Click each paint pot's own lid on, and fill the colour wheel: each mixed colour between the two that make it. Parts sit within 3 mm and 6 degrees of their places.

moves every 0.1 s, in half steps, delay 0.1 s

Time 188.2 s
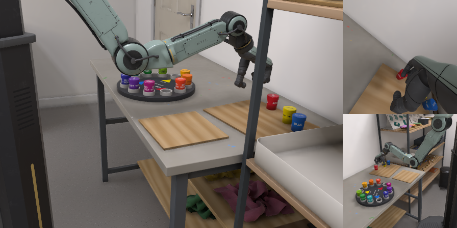C523 R581598536500600501590500543031t521522630i521591632m508552589r487548580e473561498

R575510427498504500500
R575512427
R572516429500502498500
R569522432
R554522447500502498500
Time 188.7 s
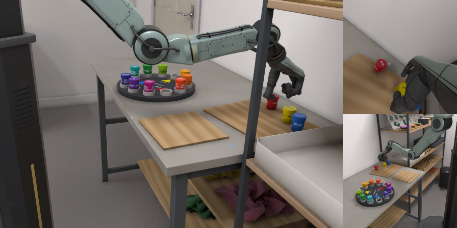C523 R600602518499600501591501541031t521522630i521591632m508552589r487548580e489549491

R526510475499502498500
hold
hold
R498500501
R500500500
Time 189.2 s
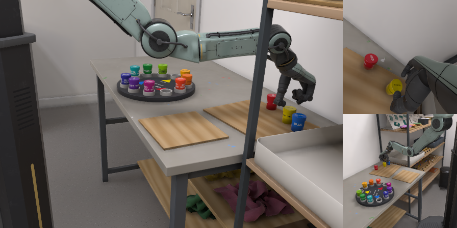C523 R603604515500600500592500540031t521522630i521591632m508552589r487548580e492547490

hold
R502500500
hold
hold
hold
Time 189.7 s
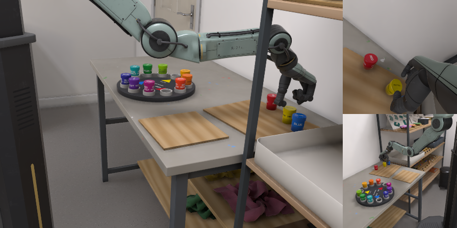C523 R603604515500600500592500540031t521522630i521591632m508552589r487548580e492547490

R500520500
R498536501
R498532501
R500518500
R500508500
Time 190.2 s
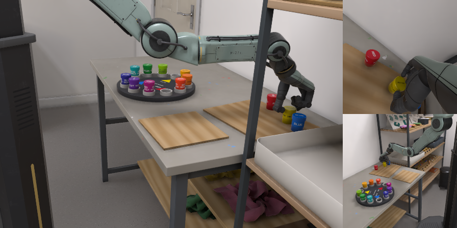C523 R603610515500600500591500540031t521522630i521591632m508552589r487548580e492546490

hold
hold
hold
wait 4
R498478500
R498460500
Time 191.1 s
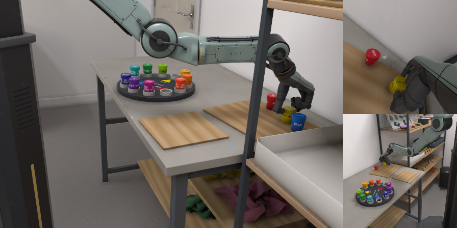C523 R603607515500600500592500540031t521522630i521591632m508552589r487548580e492547490

R500470500
R500490500
hold
hold
hold
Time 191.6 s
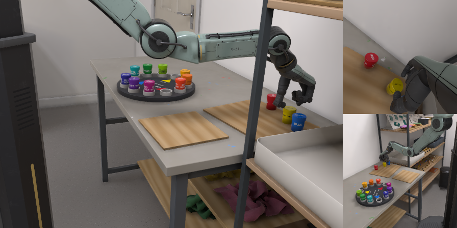C523 R603605515500600500592500540031t521522630i521591632m508552589r487548580e492547490

R491494504500504500500
R484492508500506500500
R488496505500504500500
R496500501
hold
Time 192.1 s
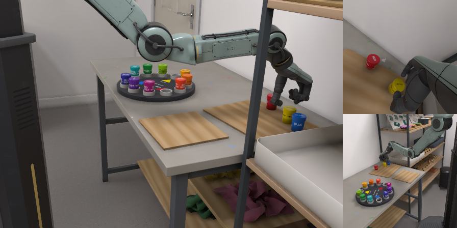C523 R601604516500600500593500538031t521522630i521591632m508552589r487548580e489549491

hold
R503512497
R507524496
R505526497
R502518499
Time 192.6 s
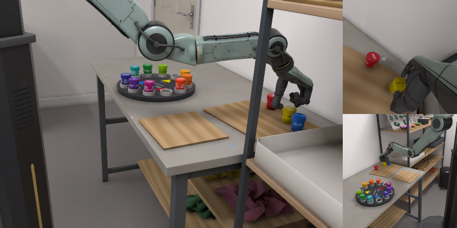C523 R602608515500600500593500538031t521522630i521591632m508552589r487548580e490548490

R500510498
hold
hold
hold
R498478500
R498460501
